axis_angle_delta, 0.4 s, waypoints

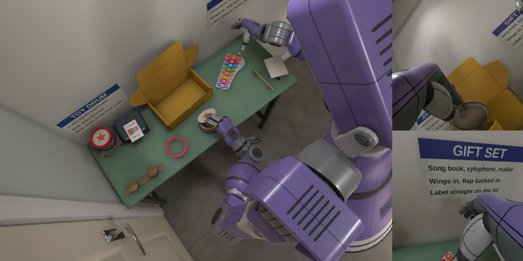R 563 -231 173, 35 36 -87, 82 -57 9, 96, tips 15 -15 121, 21 109 122, 4 109 124, -12 110 120. L 417 61 105, 90 8 -42, -43 3 -90, 0, tips 14 -36 126, 21 -48 125, 5 -50 125, -13 -47 122. Base. Camera 141 299 1065, 28 -15 -95, -69 -72 -8

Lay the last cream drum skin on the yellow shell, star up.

right thumb: 0.0 0.0 0.0; index: 0.0 0.0 0.0; middle: 0.0 0.0 0.0; ring: 0.0 -0.1 0.0
left position: -0.3 -0.1 -0.5; rotation: 0.03 1.00 0.00 1.0; thumb: 0.0 0.1 0.0; index: 0.0 -0.1 0.0; middle: 0.0 -0.1 0.0; ring: 0.0 -0.1 0.0
base: 0.0 0.0 0.0
